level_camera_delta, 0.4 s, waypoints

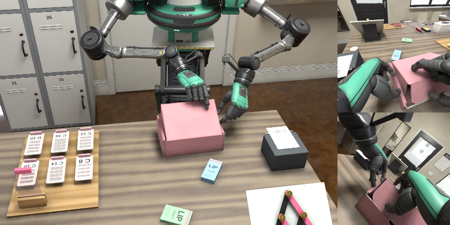R 118 814 1138, 22 89 -40, 45 -46 -77, 36, tips 15 13 124, 15 84 125, 6 44 74, -10 40 66, -22 39 60. L 187 845 1112, -57 81 -9, -17 -1 99, 23, tips 12 -20 124, 16 -73 125, 6 -44 74, -10 -40 66, -22 -39 60. Base. Camera 937, 0 60 80, 100 0 0

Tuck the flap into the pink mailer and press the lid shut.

R503477492478499496497t500501500i501496500m500500501r500500500l500500500 L500511500505500500503t501501500i499497501m500500499r500500500l500500500 B500500500
